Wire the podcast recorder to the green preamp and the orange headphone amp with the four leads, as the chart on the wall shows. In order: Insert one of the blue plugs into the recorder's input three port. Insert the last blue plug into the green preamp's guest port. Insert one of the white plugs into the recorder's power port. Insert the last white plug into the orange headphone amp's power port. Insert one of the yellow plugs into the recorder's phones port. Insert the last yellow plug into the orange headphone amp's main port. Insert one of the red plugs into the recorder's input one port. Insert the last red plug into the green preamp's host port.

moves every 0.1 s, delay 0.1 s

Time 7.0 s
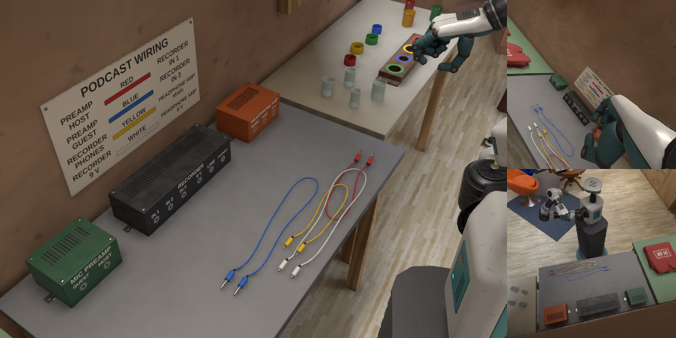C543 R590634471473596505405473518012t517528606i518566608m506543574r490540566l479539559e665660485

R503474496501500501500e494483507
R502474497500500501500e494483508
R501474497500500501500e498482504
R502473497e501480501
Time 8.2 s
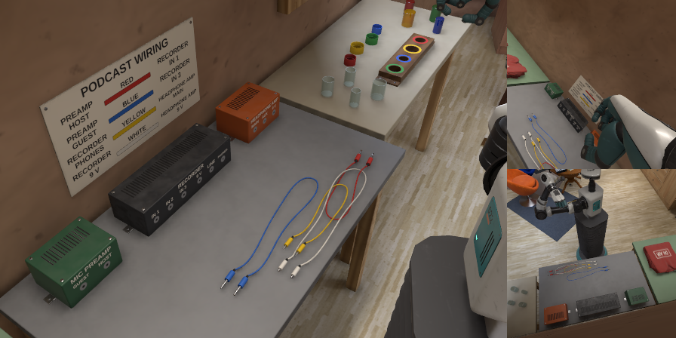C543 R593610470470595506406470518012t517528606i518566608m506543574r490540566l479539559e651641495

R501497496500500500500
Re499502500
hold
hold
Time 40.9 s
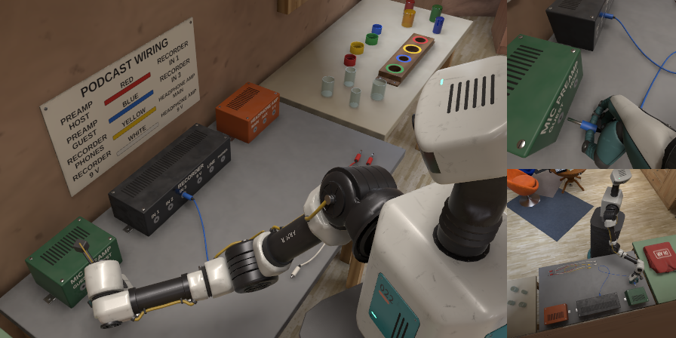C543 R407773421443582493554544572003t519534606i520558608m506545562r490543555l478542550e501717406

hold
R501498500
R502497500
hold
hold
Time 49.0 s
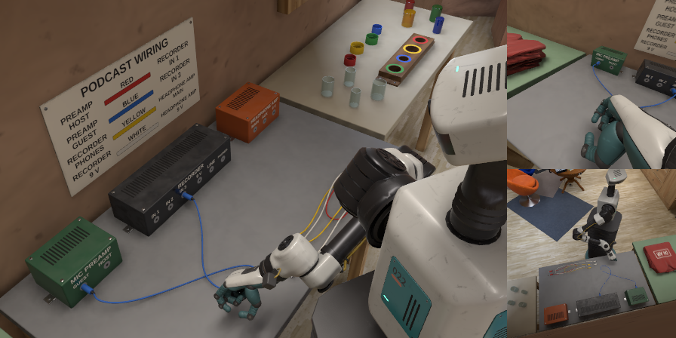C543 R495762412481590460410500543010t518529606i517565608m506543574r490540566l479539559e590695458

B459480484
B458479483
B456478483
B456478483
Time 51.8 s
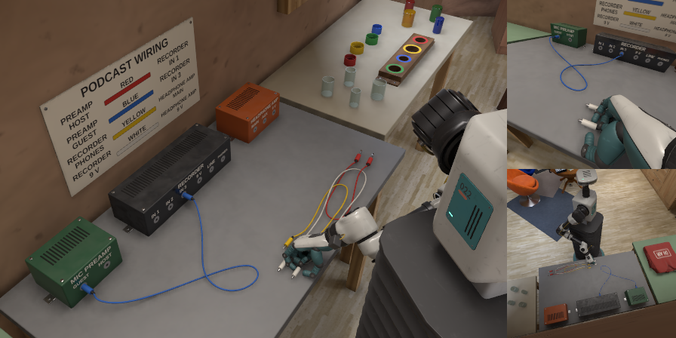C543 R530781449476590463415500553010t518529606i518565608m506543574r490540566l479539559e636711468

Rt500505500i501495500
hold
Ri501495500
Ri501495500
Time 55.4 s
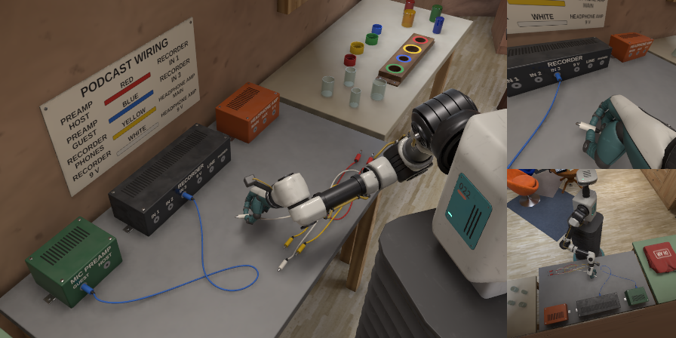C543 R489766491452587485500517599000t518535606i519556608m506545562r490543556l478542551e594715488

R469499539495528499500
R470500540495527499500
R472501540495527499500
R473501540494527500500
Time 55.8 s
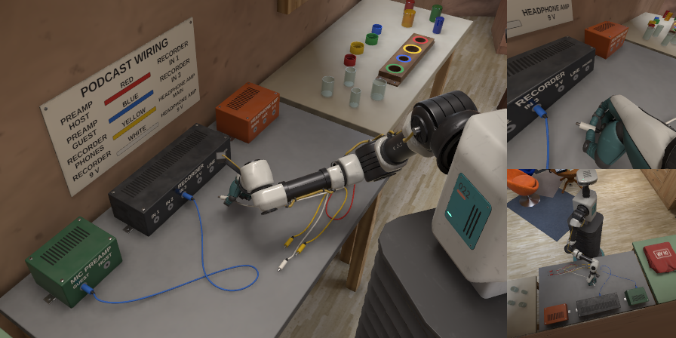C543 R478767506450586496534524591000t518535606i519556608m506545562r490543556l478542551e575714486

R474504537494523500500
R475510531496517500500
R480512521498510500500
R486511511
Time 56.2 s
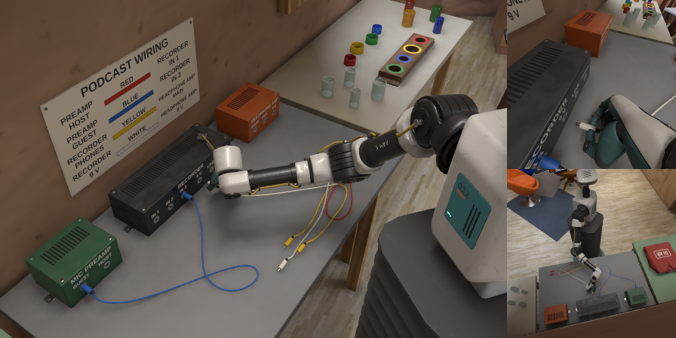C543 R468771520450586503556530578000t518535606i519556608m506545562r490543556l478542551e557711480

R493506505
hold
hold
hold
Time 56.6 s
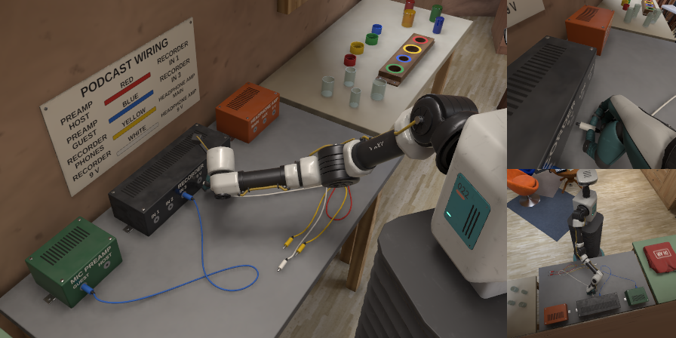C543 R466773521450586503556530577000t518535606i519556608m506545562r490543556l478542551e553711477

hold
hold
R502497499
hold
hold
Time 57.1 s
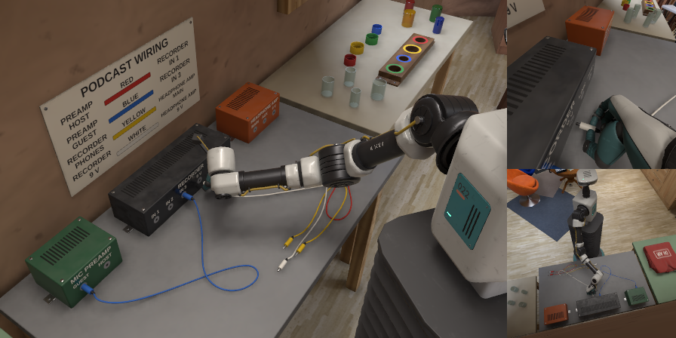C543 R466773521450586503556530578000t518535606i519556608m506545562r490543556l478542551e554711478

hold
R500498501
R498498503499499499500
R496497503
R495497502
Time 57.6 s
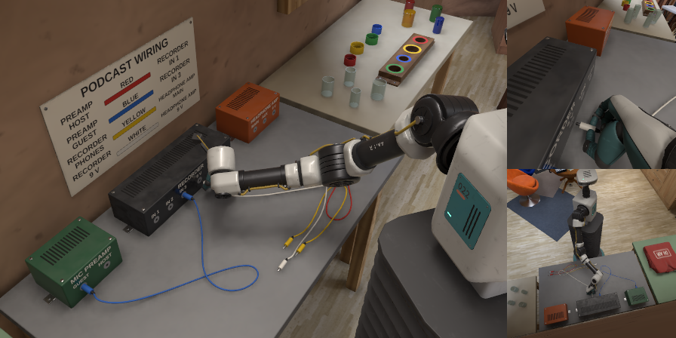C543 R466773522450587502555530578000t518535606i519556608m506545562r490543556l478542551e552710478

R497498502
R497498502
hold
hold
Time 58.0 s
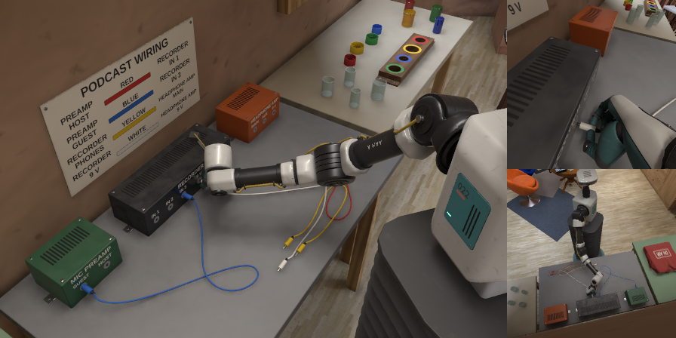C543 R464773523450587502556530578000t517535606i519556608m506545562r490543556l478542551e550709477

hold
hold
Rt503516491i503485490m500500501
R499498500t504520487i505481486
R498497500t504521487
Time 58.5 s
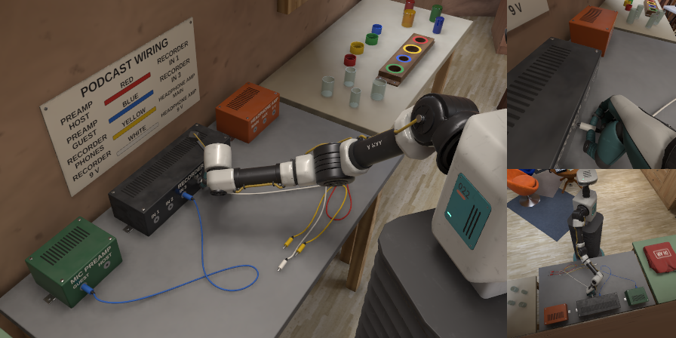C543 R464773523450587502555530578000t517535606i519556608m506545563r490543556l478542551e550709477

R497497501i505480486
R495497502i505480486m500500499
R494497503
R493496504
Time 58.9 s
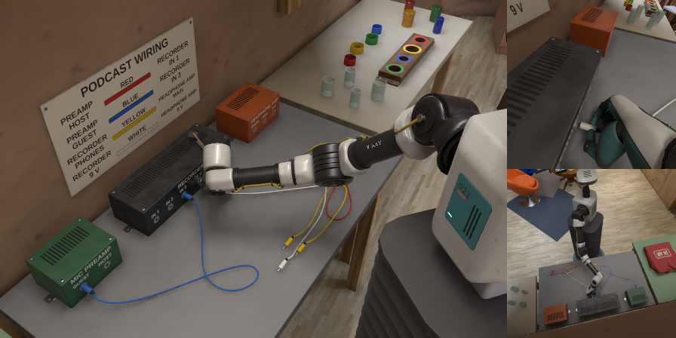C543 R463773524451587502556530578000t517536606i519556608m506545563r490543556l478542551e548708476

R492496504
R491496504
R492496504
hold
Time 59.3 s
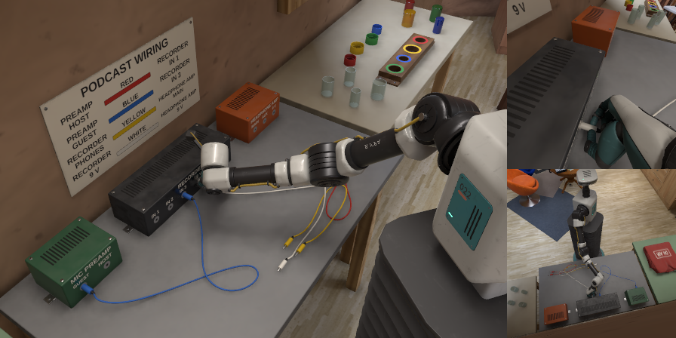C543 R462773525451587502556530577000t515536606i519556608m507545562r490543556l478542551e545707474

hold
hold
R496496503t502511495i502489494
R498497502t501500500i500499500
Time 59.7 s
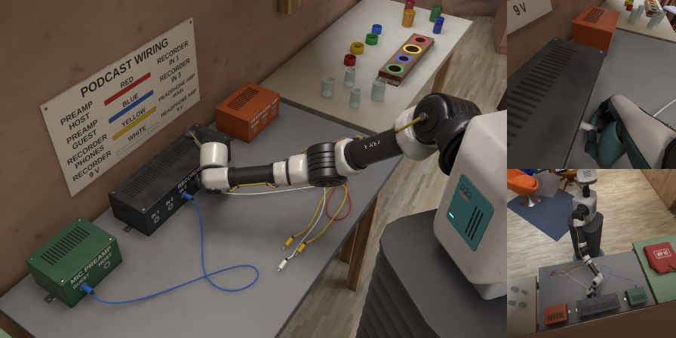C543 R462773525451587502556530577000t515536605i518556608m507545562r490543556l478542551e545707474

R500498501t500498500i500502500
R502498499t501496501i500504500
R507491496t501492501i499509499m500499503r500499502l500499501
R512482492t502492502m500499507r500496504l501497503
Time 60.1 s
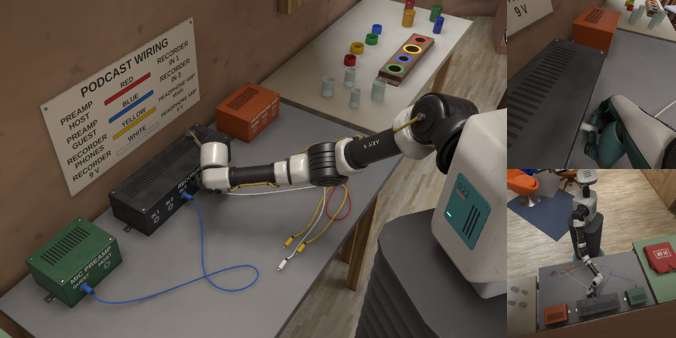C543 R462772525450587502555530578006t515531606i518560608m507544563r490543556l478542551e547708476

R519475486501499501500t502497500i499505500m500499509r500499505l500499504
R525474481501497501500t502501500i500501500m500499507r500499503l500499503
R528479477502493500500m500500505r500501505l500501504
R527489472504485500500i500499500l501499504
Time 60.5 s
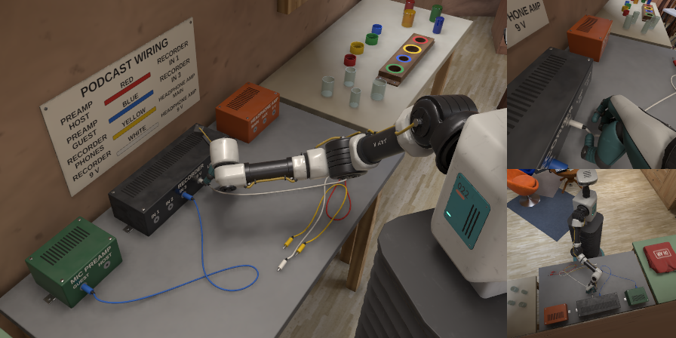C543 R472762516449586501550528582011t517529607i518565608m507543573r490541562l478540556e562710486

R526499468505478500500l501499504
R526502466506474500500m500500501r500500502
R526502466506473501500
R526501466506473501500r500499501
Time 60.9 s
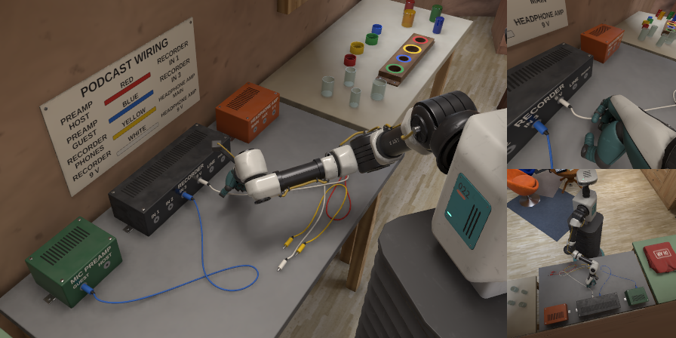C543 R482763504450586492521521595010t517529607i517565608m507543574r490541565l479539559e580711493

R527500466505473501500r500499501
R528499466505473501500
R528499466505473502500
R529499466505474502500
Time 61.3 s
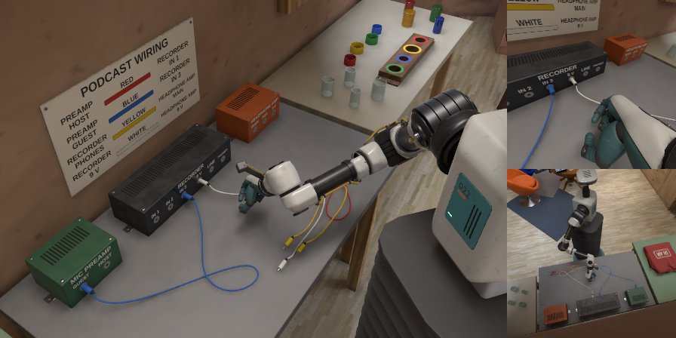C543 R495763488455587479479512597010t517529607i517565608m507543574r490540566l479539559e596707497

R531499466505473501500
R532499467505473501500
R532502468504473501500
R532505469504473501500
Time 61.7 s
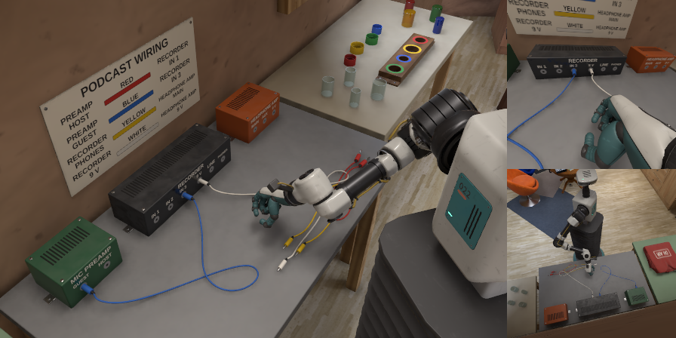C543 R509764475463588470444505583010t517529607i517565608m507543574r490540566l479539559e611702499

R533508470504473501500
R533510472504474500500
R530510475503477500500
R522508481502482501500
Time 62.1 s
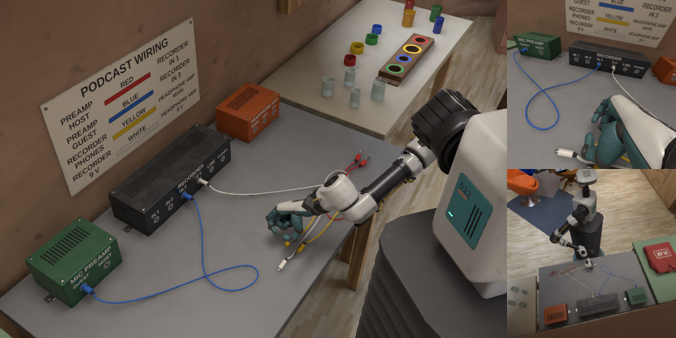C543 R521768465473589464421501561010t517529607i517565608m507543574r490540566l479539559e623699497

R514505488501489501500
R506502494500495500500
hold
hold
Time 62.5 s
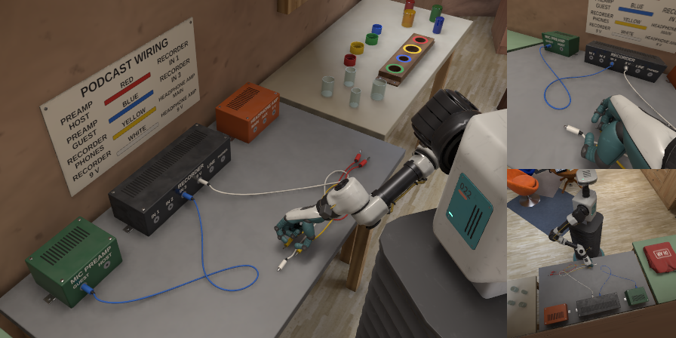C543 R525769462477590462415500553010t517529607i517565608m507543574r490540566l479539559e626697496

hold
hold
R499500498
R498500498
hold
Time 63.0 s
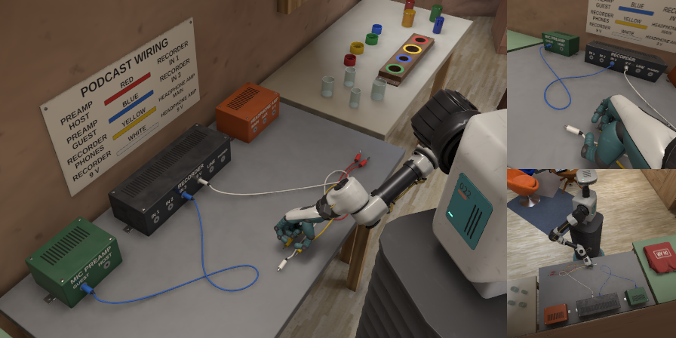C543 R525769462477589462415500553010t517529607i517565608m507543574r490540566l479539559e626698496

R498499499
hold
hold
R495506492
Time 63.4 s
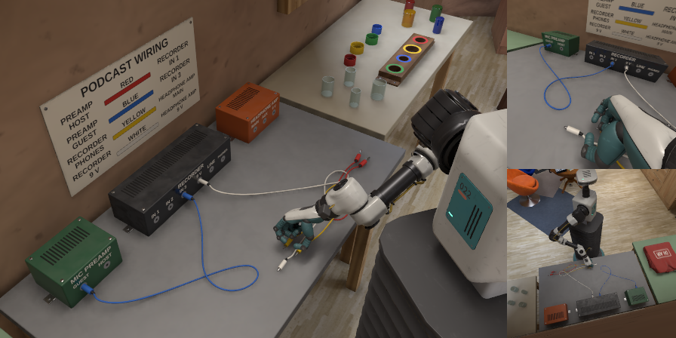C543 R524769462477589462415500553010t517529607i517565608m507543574r490540566l479539559e626698496

R491514485501500499500
R489522481
R490524483
R493521489501501500500
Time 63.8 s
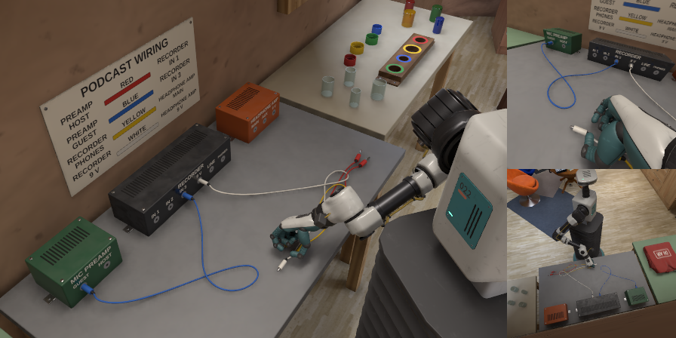C543 R521778456477590463415500553010t517529607i517565608m507543574r490540566l479539559e627711480

R496513495
R499506498
hold
hold
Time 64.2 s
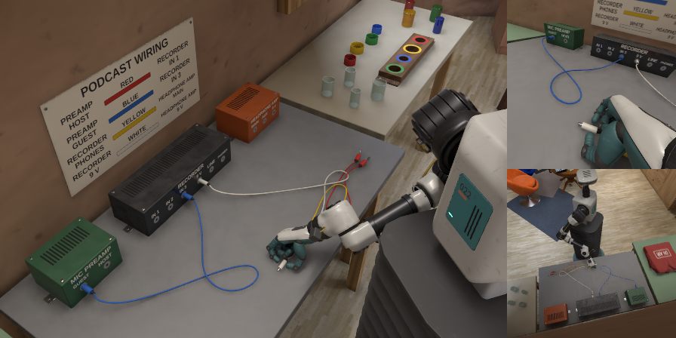C543 R520781455477590464416500553010t517529607i517565608m507543574r490540566l479539559e626714476

Rt500505500i501495500
hold
Ri501495500
Ri501495500
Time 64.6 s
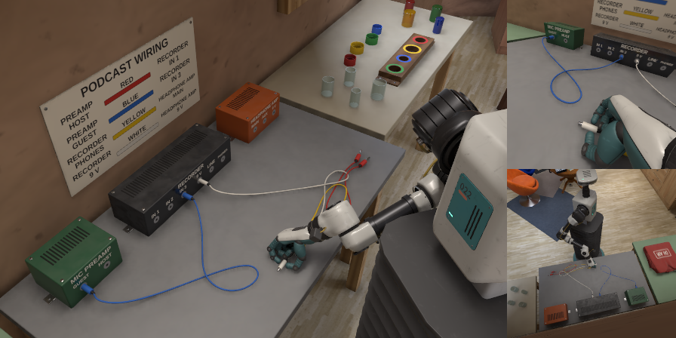C543 R520781455477590464416500554004t518533607i518560608m507543574r490540566l479539559e626714476

Ri500495500
Rt500502500i500499500
Rt500501498i500497498r500500499
Rt500505496i501494496m500500497r500500497l500500498
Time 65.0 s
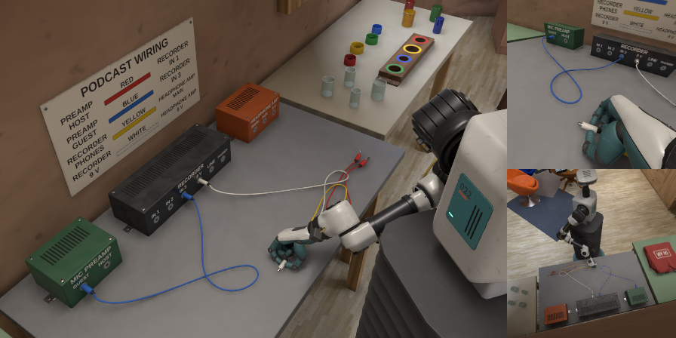C543 R520781455477590464416500554001t518534607i519558608m507543574r490540566l479539559e626714476

Rt501508495i502491494l501500497
Rt501505498i501495497m500500497r500500497
Rt501506498i501494498m500500497r500500497l501501497
Rt500504499i500495499m500500497r500500497
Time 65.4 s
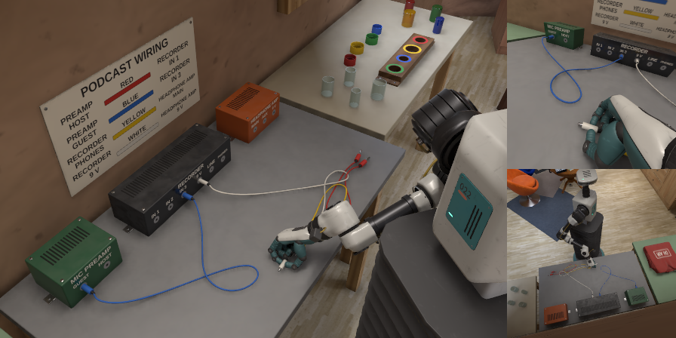C543 R520782455477590464416500554000t518535605i519556607m507543570r490540562l479539556e626714476

Rt500503499i500496499m500500497r500500497l500500498
Rm500500497r500500497l500500498
Ri501496498m500500497l500500498
R499495499m500500497r500501498l500501498
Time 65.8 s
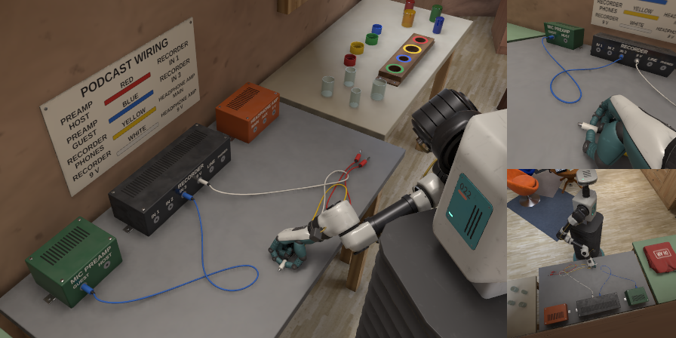C543 R520781455477590463416500554000t518535606i519556608m507543567r490540559l479540554e626714476

R499487499
R499475499m500501498r500501498l500501499
R500464499
R500463499
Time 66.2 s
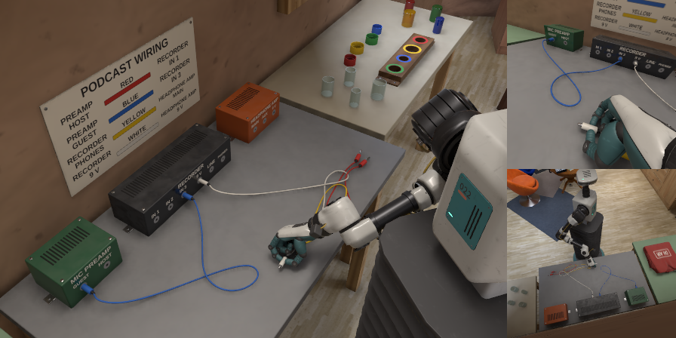C543 R520775455477590463416500554001t518534606i519556608m507544564r490541557l479541552e627710481

R499470498m500501499r499502499l500501499
R499481498
hold
hold
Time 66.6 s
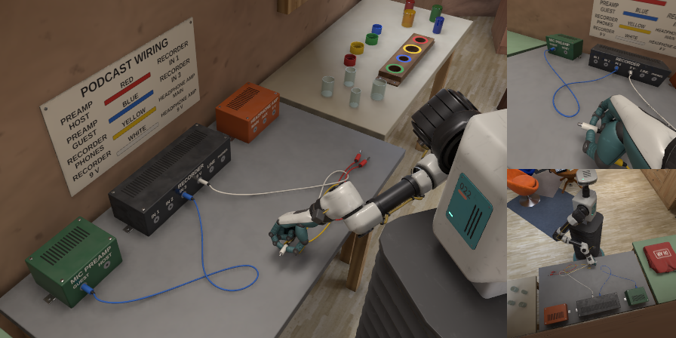C543 R520764455477590463416500554001t518534606i519556608m507545563r490543556l478542551e626706487

hold
hold
B499499500
B496494500
B491488501
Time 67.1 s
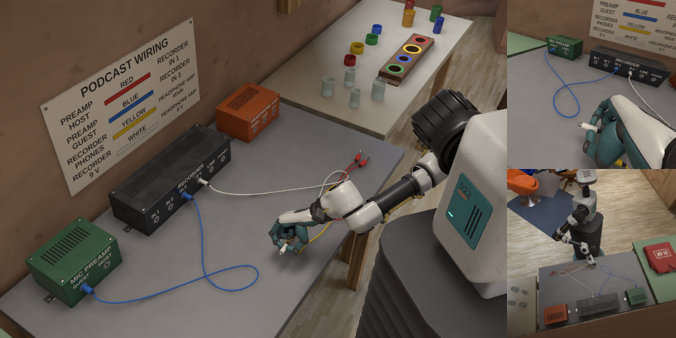C543 R520764456477590464416500554001t518534606i519556608m507545563r490543556l478542551e627706488

B485482501
B481477501
B478473501
B476470501
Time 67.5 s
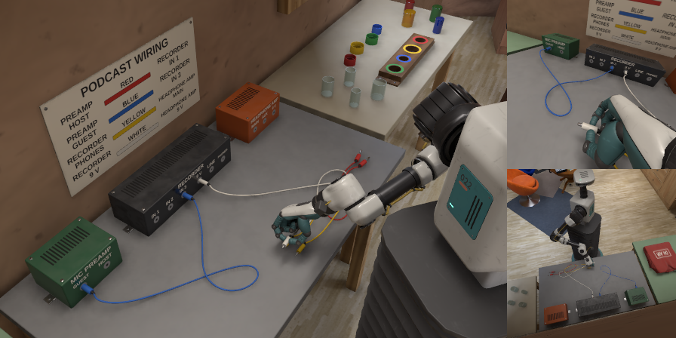C543 R524764467477590463415500553001t518534606i519556608m507545563r490543556l478542551e630706499

B475469501
B475470501
B477471501
B479474501
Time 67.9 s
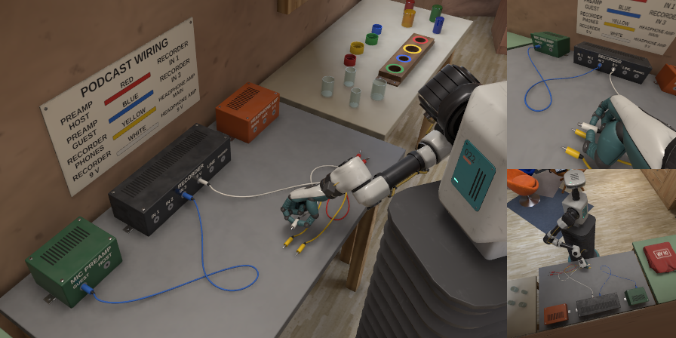C543 R530764480477590463415500553001t518534606i519556608m507545563r490543556l478542551e636706514

B482478501
B487484501
B492489501
hold
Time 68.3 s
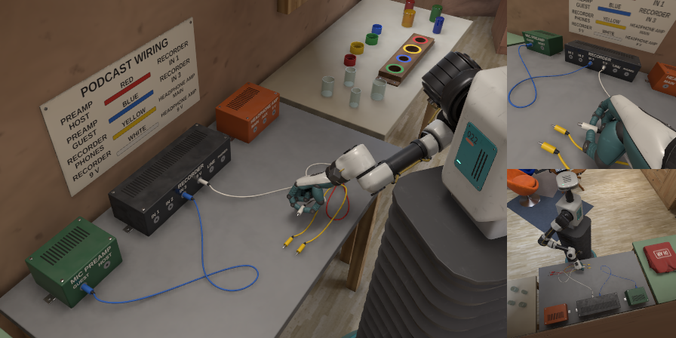C543 R534764491477590463415500553001t518534606i519556608m507545563r490543556l478542551e640707523

hold
hold
hold
hold
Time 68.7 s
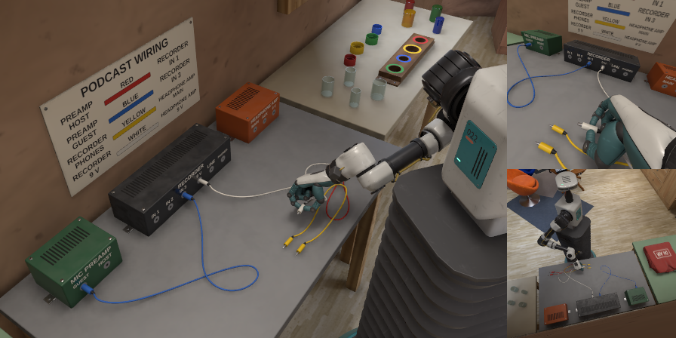C543 R533764490477590463415500553001t518534606i519556608m507545563r490543556l478542551e640707523

hold
R497500509501505499500
R494501520502511499500
R491501536504518499500
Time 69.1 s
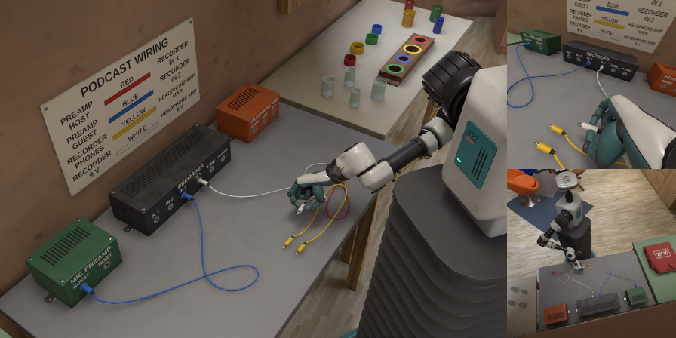C543 R533765493476591465418500557001t518534606i519556608m507545563r490543556l478542551e638705526

R489501550506523499500
R488501558506526499500i501495497
R489501560506528500500t501505498i501494497
R490500562506528500500t501506497i501493496
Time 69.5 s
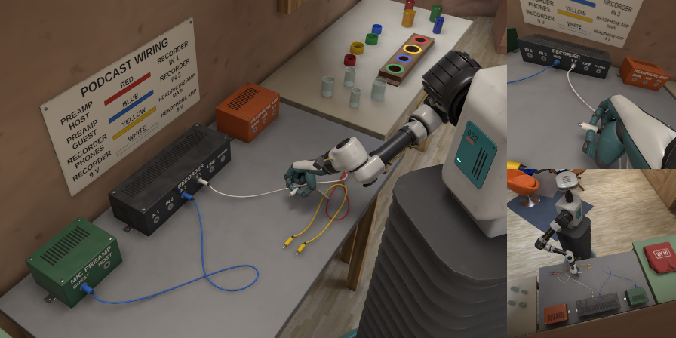C543 R529766515468593480440497580001t518534606i519556608m507545563r490543556l478542551e628698537

R491500562506528501500t501507497i501492496
R493500563506527501500t501508496i502492495
R494500563506527502500t501509496i502491495
R496498563506526502500
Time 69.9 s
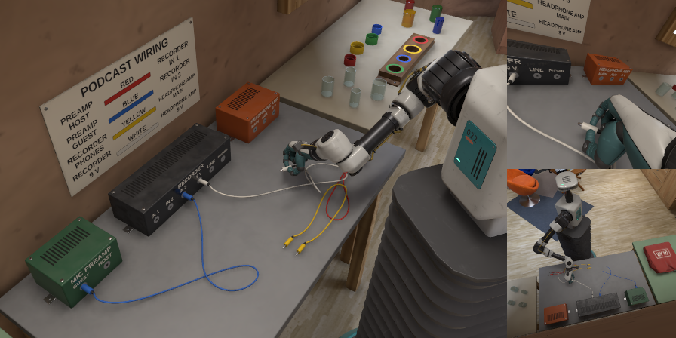C543 R525766542463593500474489596001t518535606i520556608m507545563r490543556l478542551e617692545

R498498563505526502500t501510495i501490494
R500499563504526502500
R502500563504526502500
R504500562503525502500
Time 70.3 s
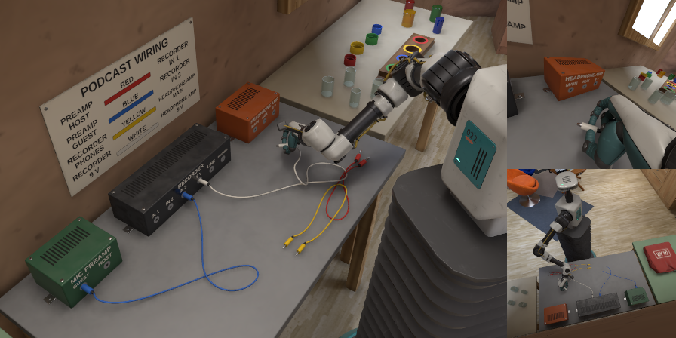C543 R525767572464591522515483597001t518534606i522556608m507545563r490543556l478542551e608688548

R507500562502525503500
R509501562501524504500
R509502561500522504500
R503506552500517504500
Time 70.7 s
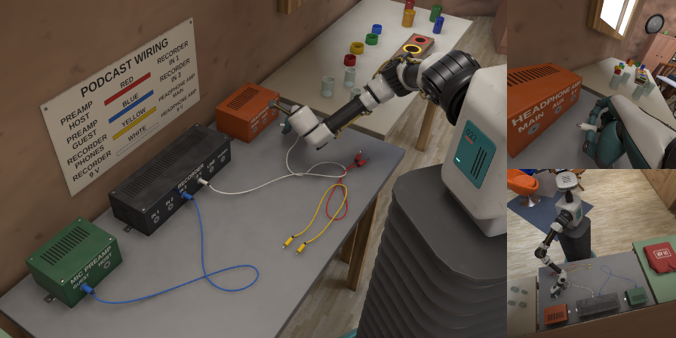C543 R528767596469589533544483588001t518534606i522556608m507545563r490543556l478542551e601690547

R497511540500512503500
R493512522500506501500
R492509509500502500500
R494504500
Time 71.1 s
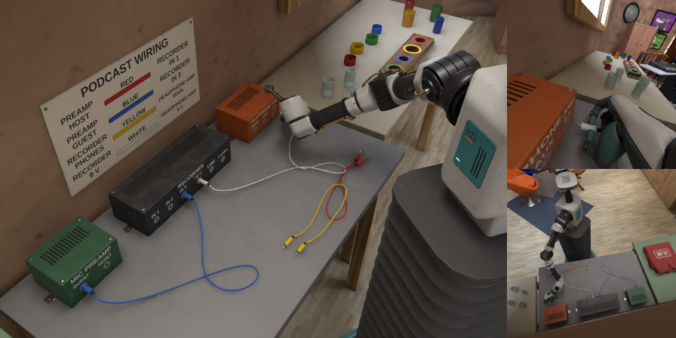C543 R526772612471588537558486580001t518534606i522556608m507545563r490543556l478542551e591700539

Rt502508497i498492496
Rt502505498i498495497
hold
Ri500495498
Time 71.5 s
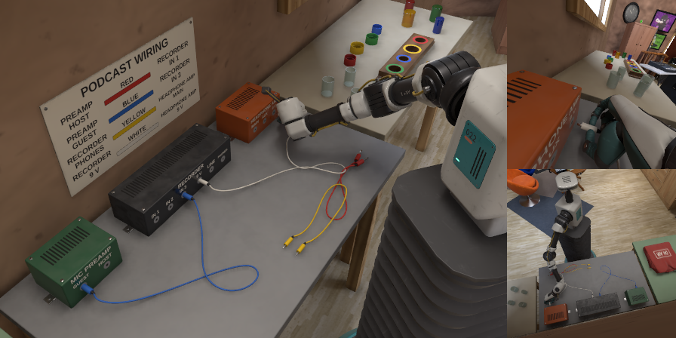C543 R526773611471588537558485580001t519534607i519556608m507545563r490543556l478542551e590701537

hold
hold
R501497498
hold
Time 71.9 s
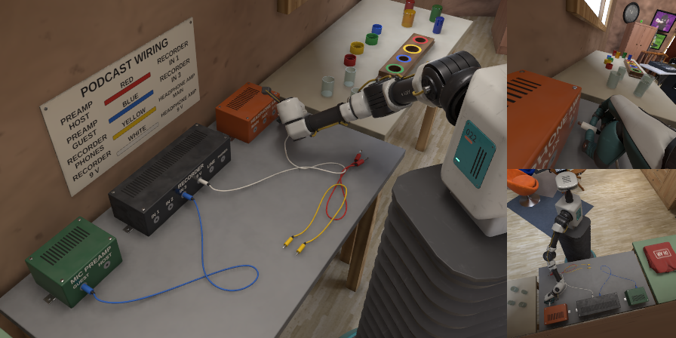C543 R526773611471588537557485580001t519534607i519556609m507545563r490543556l478542551e590701538

hold
hold
R499496499498499497500
R497496500496498493500
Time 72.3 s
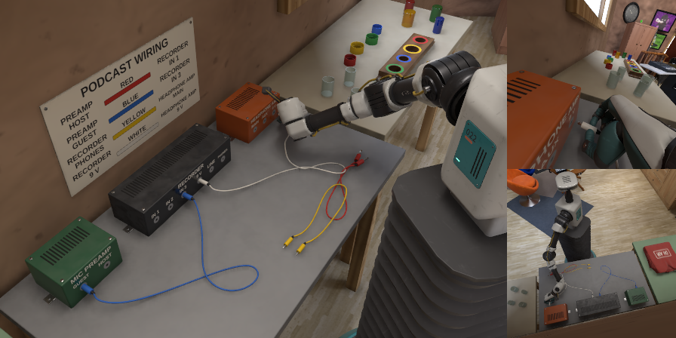C543 R526773611472589536557485581001t519534607i519556609m507545563r490543556l478542551e590701538

R496496501495497492500
R497496501495497492500
R496496501497498495500
R495496502
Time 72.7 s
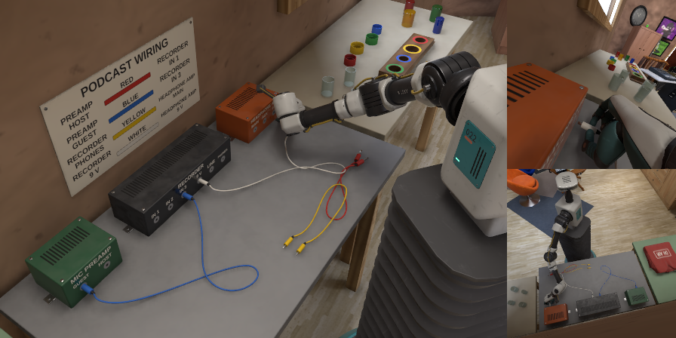C543 R524772612480594529552485584001t519534607i519556609m507545563r490543556l478542551e586700537

R496498501
R497497501500500500500
hold
Rt500506498i501494496
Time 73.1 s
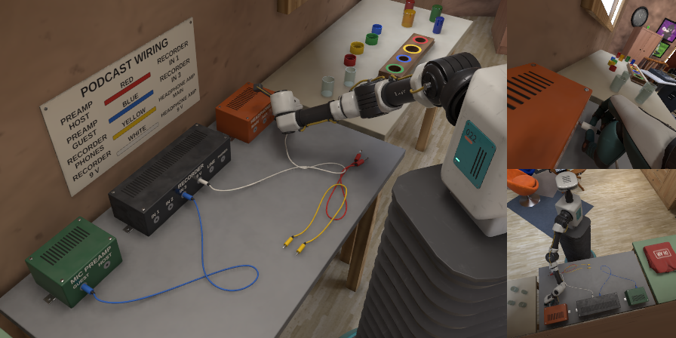C543 R523772613480594529552485584001t519534606i519556609m507545563r490543556l478542551e583701535

R499498499t500507497i502493495
Rt500508497i502492495
Rt501509496i502491495
Rt501510495i501490494
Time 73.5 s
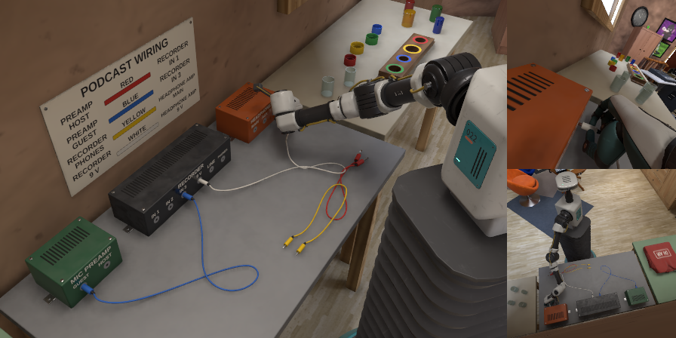C543 R523772613480594529552485584001t518535606i520556608m507545563r490543556l478542551e582701535

hold
Rt502516492i503485490
Rt503521488i504481486
R498497499i505481486
